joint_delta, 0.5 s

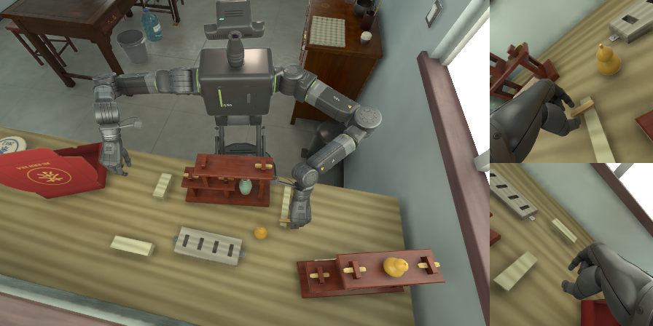R joints 140 101 -113 127 -104 79 -148, 380 -422 167, 0 0 -100, 100 -7 0, 13, tips 15 27 124, 15 66 125, 6 44 74, -10 40 66, -21 39 60. L joints 93 52 -97 107 52 -59 62, 549 210 27, 0 0 -100, -100 9 0, 12, tips 15 -28 124, 15 -66 125, 6 -44 74, -10 -41 66, -22 -39 60. Torso joints 217. Base. Camera 827 25 947, -51 0 -86, 2 100 -1

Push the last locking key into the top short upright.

R500500500500500500500501t500500500i500501500m500500499r500500500l500500500 L499501500501499500501492t500494500i500504500m500500500r500500500l500500500 B500500500
